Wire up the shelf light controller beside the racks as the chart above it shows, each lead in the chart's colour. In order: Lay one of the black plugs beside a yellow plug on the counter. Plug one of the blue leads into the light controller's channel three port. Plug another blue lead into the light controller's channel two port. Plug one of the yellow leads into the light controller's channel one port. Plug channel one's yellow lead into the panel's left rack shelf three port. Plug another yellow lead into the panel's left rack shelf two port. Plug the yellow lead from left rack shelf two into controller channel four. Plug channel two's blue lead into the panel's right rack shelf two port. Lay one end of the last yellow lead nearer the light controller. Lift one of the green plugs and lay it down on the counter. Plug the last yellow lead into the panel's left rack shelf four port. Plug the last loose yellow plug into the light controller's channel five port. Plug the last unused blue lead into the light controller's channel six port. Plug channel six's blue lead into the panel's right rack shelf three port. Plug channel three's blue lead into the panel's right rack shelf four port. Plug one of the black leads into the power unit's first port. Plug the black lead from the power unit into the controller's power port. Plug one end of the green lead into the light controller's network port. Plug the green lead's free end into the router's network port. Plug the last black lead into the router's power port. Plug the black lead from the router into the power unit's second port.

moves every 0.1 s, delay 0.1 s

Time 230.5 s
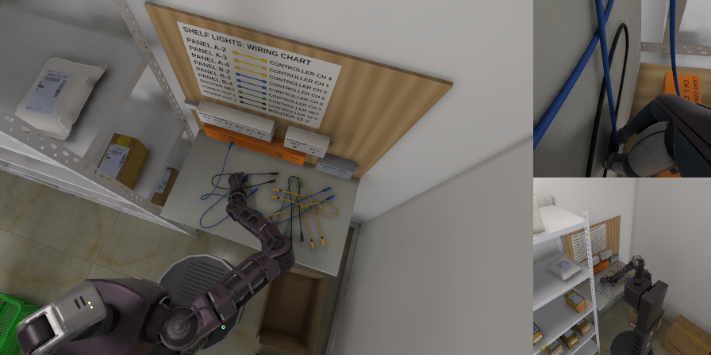C570 R477776349552564557431492572003t513527606i517549607m506537553r492535548l482534543e506709267

Rt500491499i500511499m500500502r500500502l500500501
Ri498511498m500500505r500499502
Rt501497500i497507499m500500505r500499505l501499504
Ri497501500m500500505l500500503
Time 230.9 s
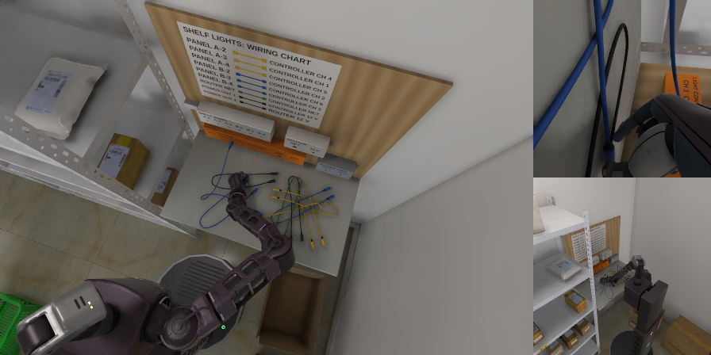C570 R477776349552564557431492572014t512520605i516558606m506536557r492534550l482534544e506709267

Ri498498500m500500504l500500502
Ri498498500r500500502l500500501
Rr500500502l501499503
hold
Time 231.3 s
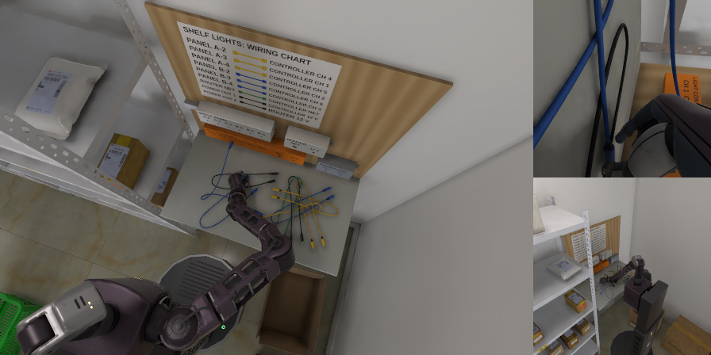C570 R477776349552564557431492572012t512521605i513557606m506536562r492533554l482533547e506709267

hold
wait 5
R500502497499499499500
R500505495498498499500
R500507495498498500500
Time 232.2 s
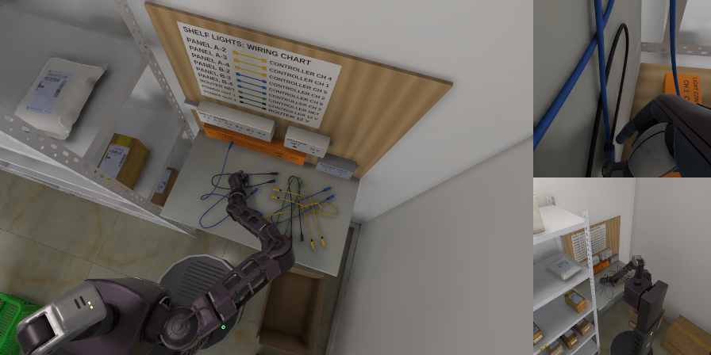C570 R477776349552564557431492572012t512521605i513557606m506536562r492533555l482533550e506709267

R500508497
R500506499t502500500
Rt504500500
R500504500499500500500t505499500
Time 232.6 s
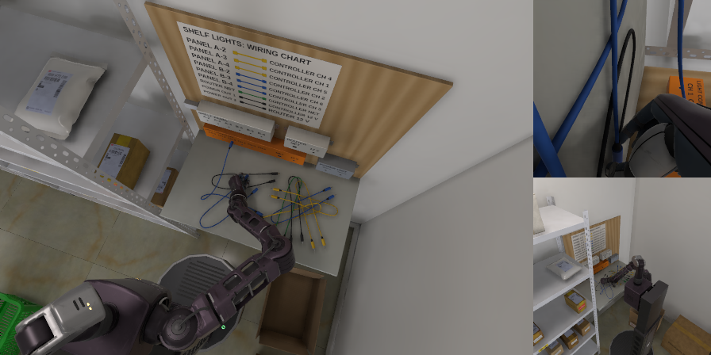C570 R477778347551564557429493571011t509523604i512557606m506536562r492533555l482533550e507710266

Rt506499500
Rt507499500
Rt504504501i501493500
hold
Ri501493500
Rt503507500i501490499
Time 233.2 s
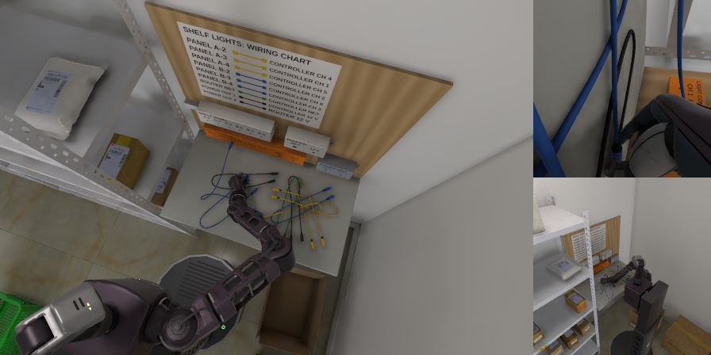C570 R477778347551564557429494570010t509523605i512556607m506536562r492533555l482533550e507710266

Rt503508500i501489499
R501505500t503508500i502488499
Rt503507500i502488498
Rt503507500
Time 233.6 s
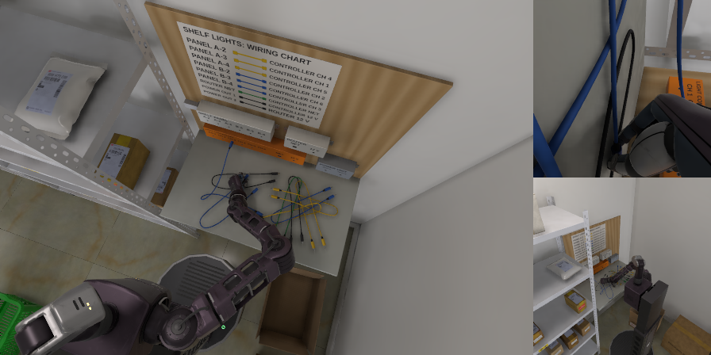C570 R477778348551564557429493570002t510530605i513552607m506536562r492533555l482533550e506710266

Rt503506498i502488497
Rt504510496i503484495m500500498r500501498l500501499
Rt504512495i503481494m500500497r500500497l500500498
Rt503512496
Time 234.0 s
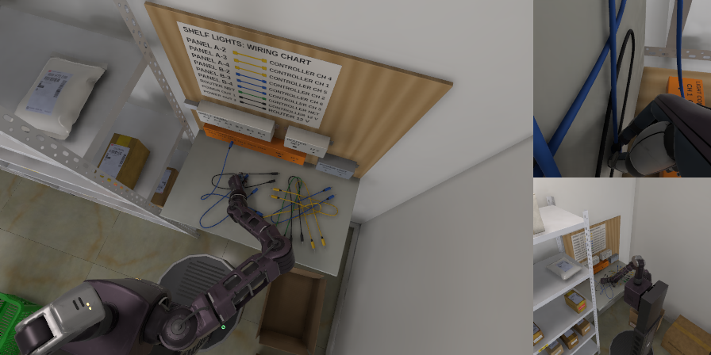C570 R477778348551564558429493570000t510531605i513551607m506536561r492534554l482533549e506710266

R501504499m500500497r500500498l501500498
R501503499m500500497r500500498l501500498
R501502500
Rm500500497r500500498l500500498
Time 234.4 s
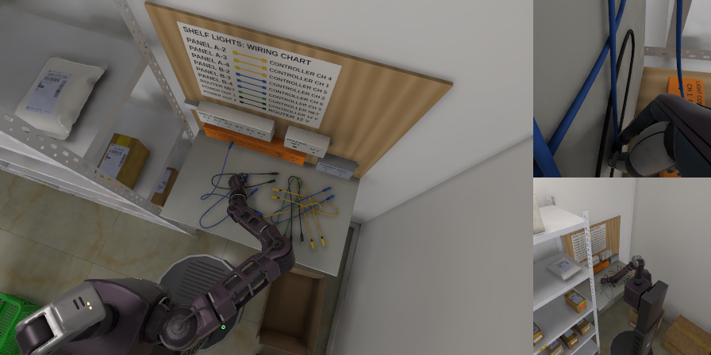C570 R477778348551564557429493570000t510532605i513551607m506536557r492534552l483533547e507710266

hold
R501502499m500500498r500500498l500500498
hold
Rm500501498r500501498l500501498
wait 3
